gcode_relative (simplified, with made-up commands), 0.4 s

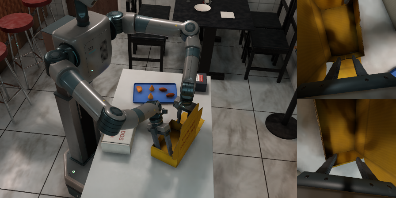R 609 -108 77, 39 -17 -90, 89 -16 42, 80. L 607 120 85, -1 -1 -100, -100 2 1, 46. Base. Camera 1052 -1014 1371, -38 63 -67, 85 52 0

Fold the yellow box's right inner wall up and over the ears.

T1 G91 G1 X-0.8 Y-0.3 Z-17.4 A0.2 B0.0 C0.1 S79.9
T2 G91 G1 X-0.4 Y0.1 Z0.2 A0.0 B0.0 C0.0 S46.7
